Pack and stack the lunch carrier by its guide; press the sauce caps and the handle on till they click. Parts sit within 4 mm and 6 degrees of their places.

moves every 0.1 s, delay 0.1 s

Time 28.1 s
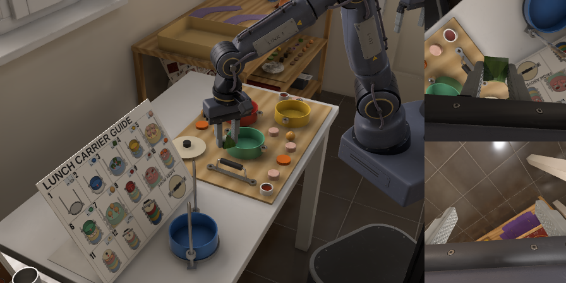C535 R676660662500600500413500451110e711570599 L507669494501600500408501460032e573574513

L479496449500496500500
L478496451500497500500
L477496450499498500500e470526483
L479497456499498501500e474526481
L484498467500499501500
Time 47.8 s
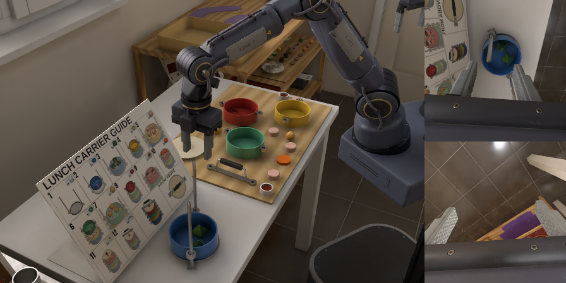C535 R676660662500600500413500451110e711570599 L489666483499600498586500449050e555584520

L497510551498496501500
L496515549498496501500e501499521
L496519548499496501500
L495522549499496501500
L494523547499497501500
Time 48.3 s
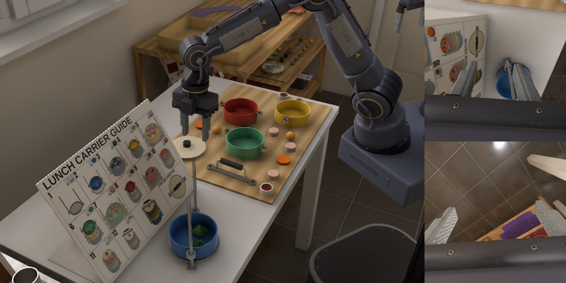C535 R676660662500600500413500451110e711570599 L487673511497600495590500456050e558582530

L493525545499497501500
L492527544499496501500
L489528542499496501500
L487530541498497501500
L485533538498497501500
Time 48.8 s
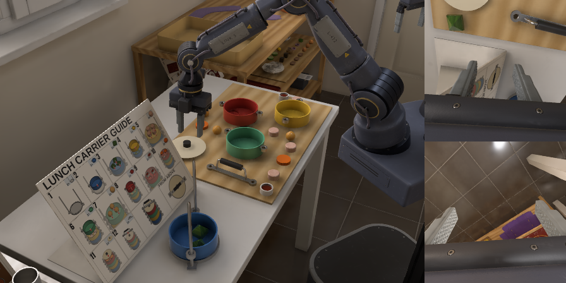C535 R676660662500600500413500451110e712570599 L481688535497600492592500462050e552589544

L482535534499496501500
L477536526499496501500
L471536517499497501500
L471531506
L475522496
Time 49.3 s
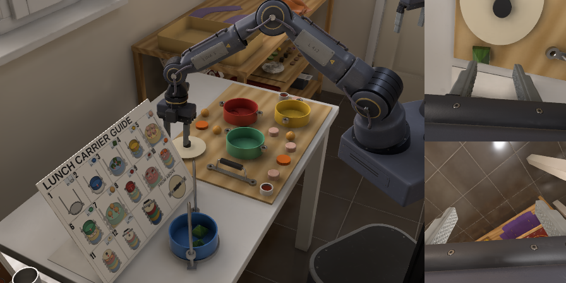C535 R676660662500600500413500451110e712570599 L468708550497599488595499468050e540609556

L483511492500500501500
L493503495
L499500498
hold
hold
